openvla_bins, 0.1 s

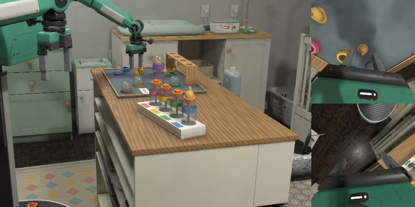R -292 -94 1251, -1 95 30, 35 -28 90, 110. L -104 -198 2252, -2 95 31, -66 22 -72, 56. Base. Camera 1385, 1 -95 -30

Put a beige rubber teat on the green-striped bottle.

128 128 128 128 128 128 255 128 135 130 128 128 128 129 128 128 128
